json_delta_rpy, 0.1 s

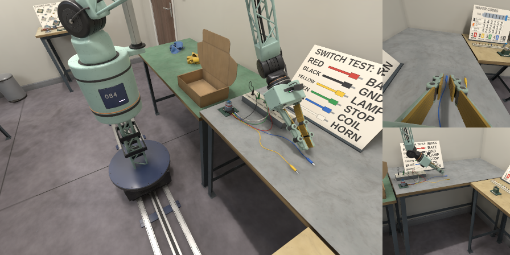R 828 577 58, 79 -9 -60, -10 -99 1, 19. Base. Camera 1082 -14 613, -68 31 -67, 47 88 -6

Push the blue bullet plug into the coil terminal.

{"arm": {"position": {"x": 6.2, "y": -1.6, "z": -3.2}, "rotation": {"roll": -0.2, "pitch": -1.7, "yaw": -0.1}}}
